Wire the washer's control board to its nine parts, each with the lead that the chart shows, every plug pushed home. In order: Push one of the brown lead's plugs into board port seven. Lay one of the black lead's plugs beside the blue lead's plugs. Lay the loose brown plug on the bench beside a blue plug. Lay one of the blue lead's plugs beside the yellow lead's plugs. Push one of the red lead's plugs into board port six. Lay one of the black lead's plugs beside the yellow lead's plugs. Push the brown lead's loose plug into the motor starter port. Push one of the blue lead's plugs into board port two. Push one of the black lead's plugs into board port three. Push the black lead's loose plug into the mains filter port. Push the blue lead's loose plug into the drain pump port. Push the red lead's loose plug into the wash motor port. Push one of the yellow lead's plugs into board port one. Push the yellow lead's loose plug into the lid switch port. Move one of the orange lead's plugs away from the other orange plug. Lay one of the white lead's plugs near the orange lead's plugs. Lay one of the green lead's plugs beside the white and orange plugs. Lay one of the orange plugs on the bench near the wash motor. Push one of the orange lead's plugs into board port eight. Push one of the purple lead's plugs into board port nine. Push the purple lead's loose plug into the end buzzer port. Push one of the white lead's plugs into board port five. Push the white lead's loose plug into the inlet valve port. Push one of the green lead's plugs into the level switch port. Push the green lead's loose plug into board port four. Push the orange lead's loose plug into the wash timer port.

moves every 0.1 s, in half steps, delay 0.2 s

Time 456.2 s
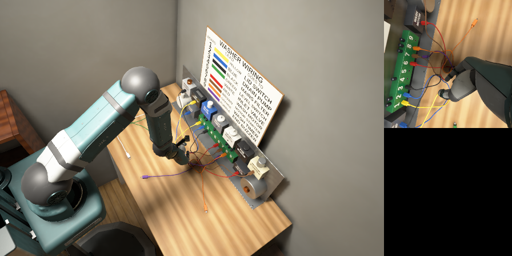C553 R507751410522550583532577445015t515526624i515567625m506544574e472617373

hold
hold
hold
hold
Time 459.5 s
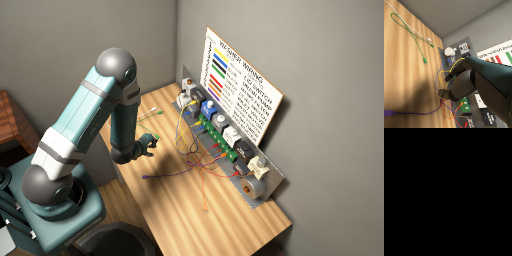C553 R470743402542590508516484597015t515526624i515567625m506544574e455612383

R465522486486458460500
R464536474488466468500
R464546463492478479500
R473540463496490489500
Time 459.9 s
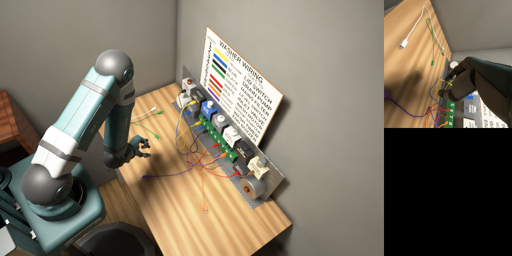C553 R464745400563576515481496598015t515526624i515567625m506544574e453623391

R480526471499496497500
R490514484
R496506494
hold
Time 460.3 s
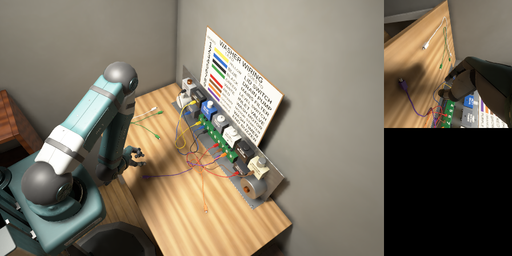C553 R459753393567572518474500597015t515526624i515567625m506544574e454634395

hold
hold
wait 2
R502520490500506504500
R507542481498510508500
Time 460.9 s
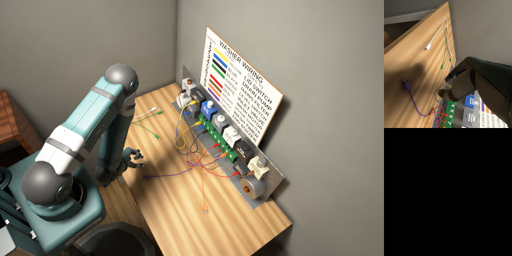C553 R459753393567572518474500597015t515526624i515567625m506544574e454635395

R511564472497516512500
R510574469498518514500
R507574475498514510500
R504564486499508506500
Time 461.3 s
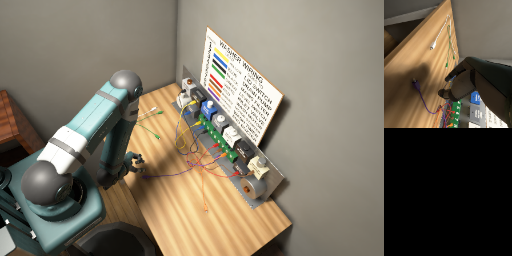C553 R460763389563577511482500598015t515526624i515567625m506544574e459647395

R501550494
R499536497500500500500
R500518500
hold
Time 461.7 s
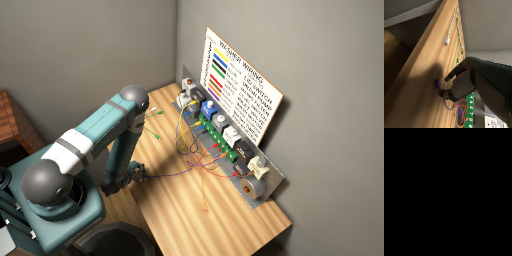C553 R461776386561579508488500599015t515526624i515567625m506544574e461658394

hold
Rt500505500i500495500
hold
Ri500495500
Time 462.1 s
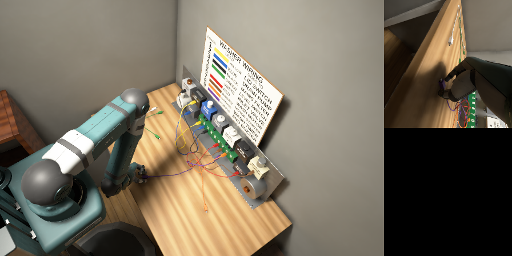C553 R461777386561579508487500599015t515526624i515567625m506544574e461659394

Rt500504500i500495500
Ri500495500
Rt500503500i501494500
Rt500504500i501494500
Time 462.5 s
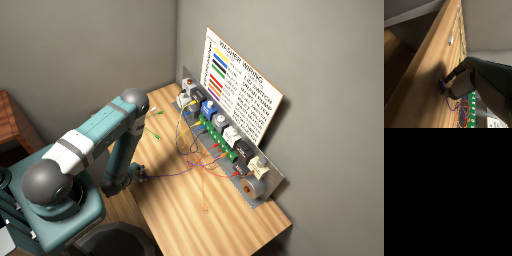C553 R461777386561579508487500599006t515531624i516561626m506544574e461659394

hold
Rt500503499i500495498
Rt501509497i502490496m500500497
Rt502514495i503485494
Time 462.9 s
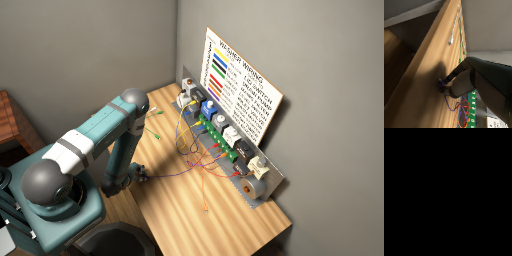C553 R461777386561579508487500599002t515533625i516557626m506544574e461658394

Rt502515495m500500497
Rt502515495i502485494m500500497
Rm500500497
Rm500500497
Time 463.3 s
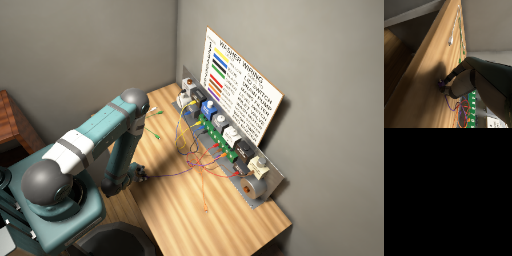C553 R461777386561579508487500599000t515534624i517555625m506544570e461658394

Rt502515495m500500497
hold
Rm500500497
hold
R500500500499500502500t502513496i502487495m500500497
R500500500499504506500t502511497i502489496m500501498
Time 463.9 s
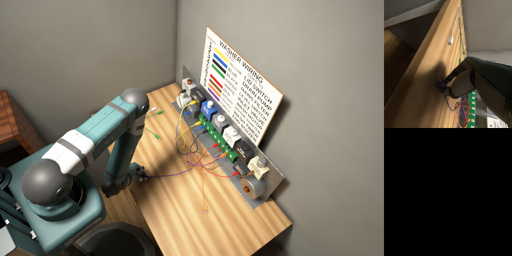C553 R461777386561579508487500599000t515534624i516555625m507544565e461658394

R501500503499510513500t502509498i502491497m500501498
R503498504500516520500t502508498i501492497
R505498504499522526500t502507498i501493498
R505498504500526529500i501494498
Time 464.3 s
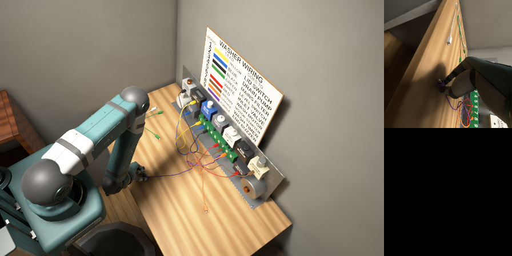C553 R461777386555584504494500600002t515534624i516555625m507545563e461655394

R505498504501528527500t502506498i501494498m500500501
R505498504502528525500
R505498504503528526500m500499502
R505500503504530524500i501495499
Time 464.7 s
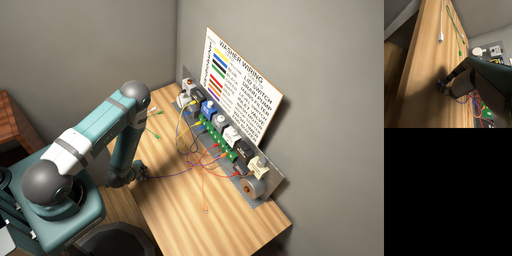C553 R461777387537593495513500599002t515533624i516556626m507545563e463647392

R505500503505530522500t502506499
R505500503508530521500m500500501
R505500503508530521500t502505499
R505500503509530519500i500495498
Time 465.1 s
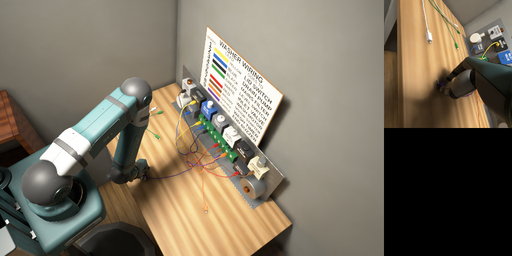C553 R462777387520598493534500594002t515533624i517556626m507544565e465643390

R506502501509532518500
R504502500511532519500
R504500500511532519500
R504500500512532517500
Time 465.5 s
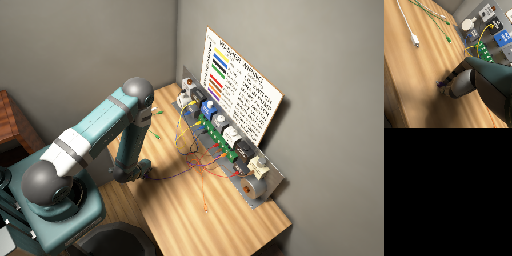C553 R462777387504600497555500584002t515533624i516556626m507544565e467642389

R505502498515532516500
R505502498516532514500
R505502498516530514500
R504502497516530514500
